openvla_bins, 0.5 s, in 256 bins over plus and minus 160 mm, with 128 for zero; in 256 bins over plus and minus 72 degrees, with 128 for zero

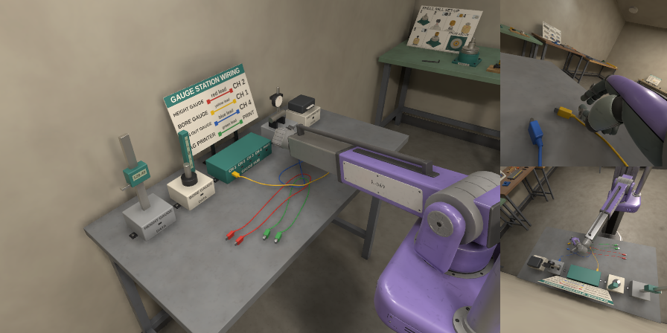R 318 -46 1448, 48 53 70, 88 -28 -39, 15, tips 19 56 114, 21 85 123, 4 87 123, -8 25 74, -19 28 73. Base. Camera 1720, -6 -81 -58

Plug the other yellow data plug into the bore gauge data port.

133 140 154 128 128 128 43 128 128 128 128 128 128 128 128 128 128 128 128 128 128 128 128 128 128
